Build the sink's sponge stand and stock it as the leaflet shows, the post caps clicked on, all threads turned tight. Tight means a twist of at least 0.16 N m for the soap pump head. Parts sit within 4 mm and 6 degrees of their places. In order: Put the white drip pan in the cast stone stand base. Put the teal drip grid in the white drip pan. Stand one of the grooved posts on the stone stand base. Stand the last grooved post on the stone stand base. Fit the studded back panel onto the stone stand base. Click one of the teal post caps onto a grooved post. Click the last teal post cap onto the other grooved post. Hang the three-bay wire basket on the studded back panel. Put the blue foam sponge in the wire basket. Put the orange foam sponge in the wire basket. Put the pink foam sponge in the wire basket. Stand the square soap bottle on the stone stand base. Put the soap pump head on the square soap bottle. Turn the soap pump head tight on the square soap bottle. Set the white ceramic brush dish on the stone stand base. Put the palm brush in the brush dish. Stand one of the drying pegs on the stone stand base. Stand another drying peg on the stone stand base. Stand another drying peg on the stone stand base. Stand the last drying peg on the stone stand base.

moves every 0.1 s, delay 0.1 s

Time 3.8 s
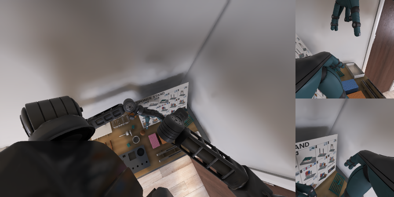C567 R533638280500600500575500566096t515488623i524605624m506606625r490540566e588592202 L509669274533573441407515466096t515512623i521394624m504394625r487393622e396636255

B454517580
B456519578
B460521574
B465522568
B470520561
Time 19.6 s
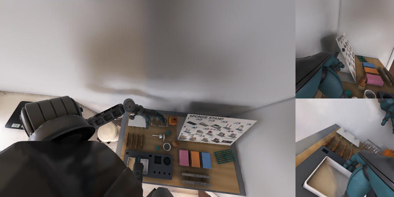C568 R482709206500600504512496599092t515492624i524599625m506599625r490543556e547631125 L513669270531574440406515470096t515512623i521394624m504394625r487393622e395636253

Rt500497499r500499505
Rt500501500r500499505
Rt500502501r500499505
Rr500499504
hold
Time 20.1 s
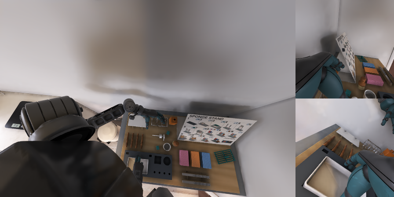C568 R482709206500600504512496599096t515487623i524607624m506606625r490541564e547631125 L513669270531574440406515470096t515512623i521394624m504394625r487393622e395636253

hold
R500485500
R502471501500500501500
R510472504501499503500
R521482510502496505500t500505502i499491502m500494500
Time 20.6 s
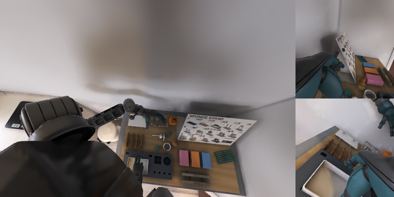C568 R482703206499600505512496599096t515488623i524607624m506606625r490540566e548629123 L513669270531574440406515470096t515512623i521394624m504394625r487393622e395636253

R538493515503493507500t500512502i499484502m500488500
R551501518504491509500t500511501i500485501m500488500e543469502
R559505515505490508500t500511500i500490500m500488500e541465502
R561505511506489505500t500509500i500490500m500488500
R560502505507488502500t500511500i500490500m500488500
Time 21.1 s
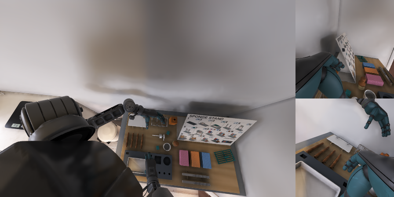C568 R502699213486599510500490600075t515501625i524589626m506592625r490540566e566616123 L513669271531574440406515470096t515512623i521394624m504394625r487393622e395636253

R560498502509487500500t500511500i500490500m500488500
R560496499509486500500t500509500i500489500m500488500
R559495497509485500500t500509500i500488500m500488500
R559493498508485501500t500509500i500493500m500489500
R558493497507485501500t500510500i500494500m500494500e507485499
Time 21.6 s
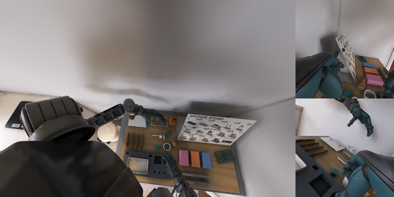C568 R534698214482596520476476594041t515516625i524572626m506573626r490540566e575599119 L513669270531574440406515470096t515512623i521394624m504394625r487393622e395636253

R560492497505486501500t500501499i500496499m500499499e507489502
R559492495503487500500t500506498i500494498m500495498r500500499
R560490496501490499500t500502500i500498500m500499500r499500500
R558491495499493497500t500509499i500497500m500496500r500500499
R558492496497496495500t501514497i499494499m500495499r500500497
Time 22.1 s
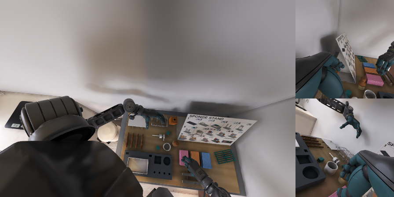C568 R562694212476594523456468584024t515525624i524564625m506565624r490540566e579593120 L513669270531574440406515470096t515512623i521394624m504394625r487393622e395636253

R559494498495499493500t500501500i500501500m500499500r501500500
R559497500494503491500i500504501m500503501
R558500502494506489500t499494502r500500502
R557503504495509487500
R557506506496511486500
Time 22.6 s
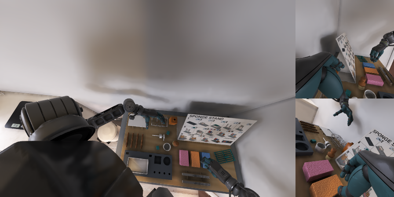C568 R594691211487598516451480585019t515530624i523564625m506564625r490540565e583590125 L513669270531574440406515470096t515512623i521394624m504394625r487393622e395636253

R557510507498513486500
R556512508499514485500
R555514508499514484500
R554514509499514484500
R545513508499513486500 L500500501
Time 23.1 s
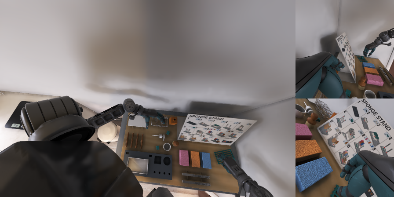C568 R628696214517598510470496595022t515528624i523565626m506565625r490540566e586594133 L513669270531574440406515470096t515512623i521394624m504394625r487393622e395636253

R533510506500510489500
R517506503500505493500
hold
R501500500
hold
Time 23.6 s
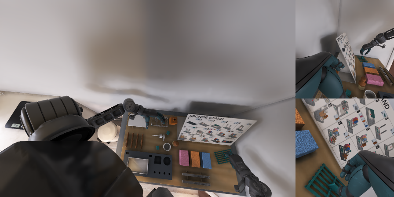C568 R643700217534594505484500599022t515528624i523565626m506565625r490540566e587597139 L513669271531574440406515470096t515512623i521394624m504394625r487393622e395636253

hold
hold
hold
R503513501501500501500
R507525503
R507529503
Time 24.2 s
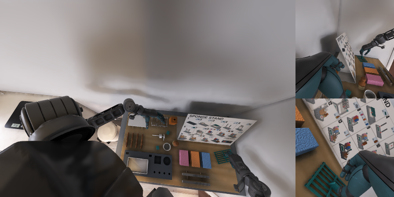C568 R645704217533594506484499599022t515528624i523565626m506565625r490540566e587599140 L513669271531574440406515470096t515512623i521394624m504394625r487393622e395636253

R507523502
R505514500
hold
hold
Rt500506500i500494500m500495500
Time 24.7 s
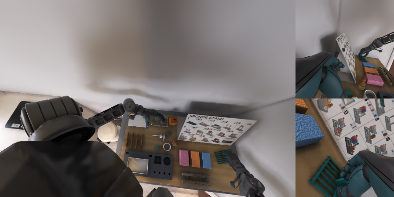C568 R647712218533594506484499599022t515528624i523565626m506565625r490540566e584609148 L513669271531574440406515470096t515512623i521394624m504394625r487393622e395636253

hold
Rt500505500i500493500m500495500
Rt500505500i500494500m500495500
Rt500504500i500494500m500495500
Rt500505500i500493499m500495500
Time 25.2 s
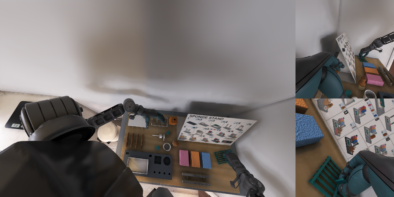C568 R647712217533594506484499599006t515536625i523556626m506558626r490540566e584609148 L513669271531574440406515470096t515512623i521394624m504394625r487393622e395636253

Rt500501500i500498499m500494500
Rt500504499i500496499m500498499
Rt501513495i498493497m499496497r500500498
Rt502521492i498490496m499493495r500500497
Rt503523491i497489496m499491495r500500497
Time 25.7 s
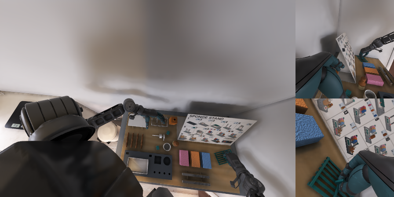C568 R647712217533594506484499599002t515537625i524553626m506554625r490540565e584608148 L513669271531574440406515470096t515512623i521394624m504394625r487393622e395636253

Rr500500497
Rt503521491i497489495r500500497
Ri497488495r500500497
hold
R500498500r500501497
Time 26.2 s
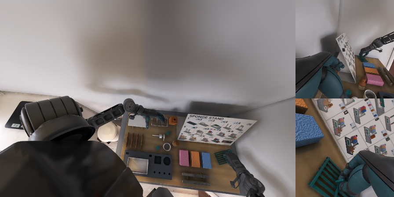C568 R647712217533594506484499599001t515538624i524553626m506554625r490540560e584608148 L513669271531574440406515470096t515512623i521394624m504394625r487393622e395636253

R500487500
R499476497501500500500
R492474483505500499500r500501498
R483479469509500498500
R476486462510503497500
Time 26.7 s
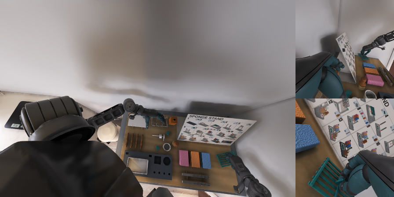C568 R644703213534593511484495599001t515538624i523553626m506554625r490542556e585603140 L513669271531574440406515470096t515512623i521394624m504394625r487393622e395636253

R473488464509506496500
R469490471506508496500
R465491478503509498500
R462492489501509499500
R459494496500509499500
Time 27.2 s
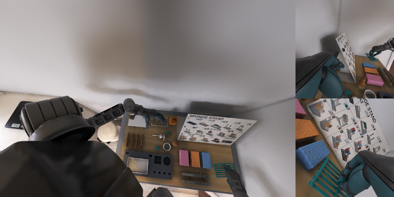C568 R631697199541590516494485599001t515538624i523553626m506554625r490542556e573597115 L513669271531573440406515470096t515512623i521394624m504394625r487393622e395636253

R453495501497509498500
R446494502494509496500e475503480
R443491502494508496500
R440492500494507497500
R441491500497506497500
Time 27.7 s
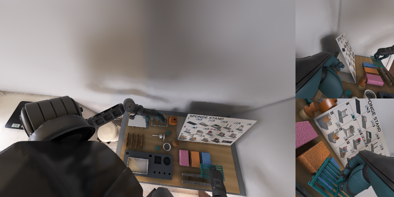C568 R602693198547588502511492599001t515538624i523553626m506554625r490542556e561597103 L513669271531574440406515470096t515512623i521394624m504394625r487393622e395636253

R442493499500505499500
R451496499501504501500
R464497500502503501500
R480499500
R492500500
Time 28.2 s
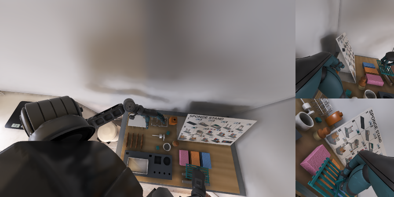C568 R577690197548588499519491598001t515538624i523553626m506554625r490542556e549600098 L513669271531574440406515470096t515512623i521394624m504394625r487393622e395636253

hold
hold
hold
hold
R500500499 L500500499 B498502500
B491509500
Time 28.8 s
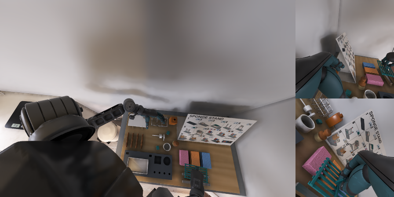C568 R577690198548588499519491598001t515538624i523553626m506554625r490542556e548600097 L513669271531574440406515470096t515512623i521394624m504394625r487393622e395636253

B480519500
B470530500
R498501500 B463538500
B459542500
B458542500
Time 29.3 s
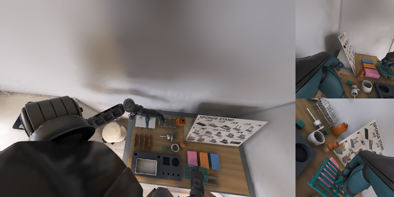C567 R575690196548588499518491598001t515538624i523553626m506554625r490542556e549599096 L510668269531574440406515470096t515512623i521394624m504394625r487393622e396635251

B460539500
B466534500
B475526500
B485515500
hold
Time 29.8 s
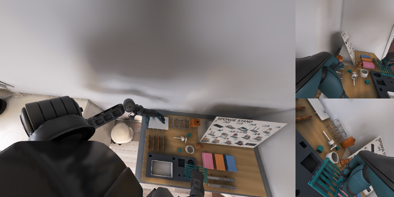C567 R576690202548588499518491598001t515538624i523553626m506554625r490542556e550600102 L511669275531574440406515469096t515512623i521394624m504394625r487393622e396636256

hold
hold
hold
hold
hold
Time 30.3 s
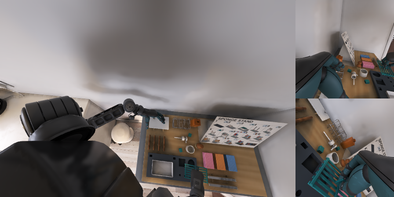C567 R578690202548588499518491598001t515538624i523553626m506554625r490542556e550600102 L513669274531574440406515469096t515512623i521394624m504394625r487393622e395636256

R486504504502499502500
R471508508504499503500
R457510511505499505500
R450509511504498506500t503520492i497487494r500501500
R447506510503498505500
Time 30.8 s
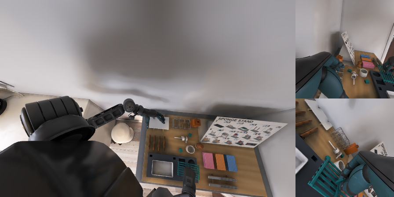C567 R565693205543590504517487598001t515538624i523553626m506554625r490542556e543605101 L513669274531574440406515469096t515512623i521394624m504394625r487393622e395636256

R445505508501499505500
R445505505498499504500e473512502
R446506501495499503500e475511503
R452503497493499503500e479508502
R459501495492499503500e483506502
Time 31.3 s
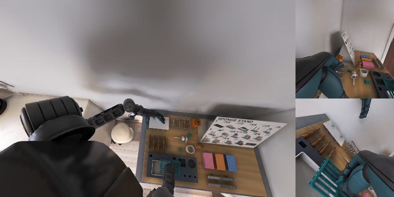C567 R536697208536593502516492598000t515538624i523553626m506554625r490543556e528612102 L513669274531574440406515469096t515512623i521394624m504394625r487393622e395636256

R475506496494500502500e489506503
R489513498497500502500e492507504
R498511499e497505503
Re500501501
hold
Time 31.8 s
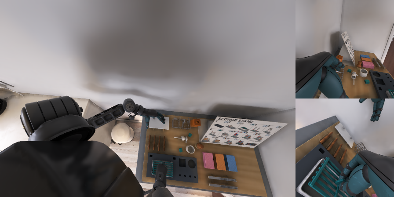C567 R526700206533594496515499599000t515538624i523553626m506554625r490543556e522615103 L513668274531574440406515469096t515512623i521394624m504394625r487393622e395636256

hold
hold
hold
hold
R501500501
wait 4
R500501498502500500500
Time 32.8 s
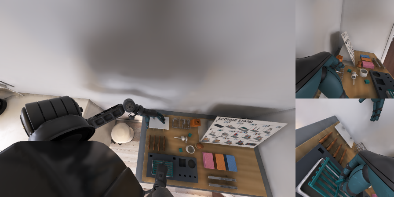C567 R527700206533594496515499599000t515538624i523553626m506554625r490543556e522615103 L513669274531574440406515469096t515512623i521394624m504394625r487393622e395636256

R500503496504500500500
R500504495505500500500
R499505496505500500500
R499505497
R499505498501500501500
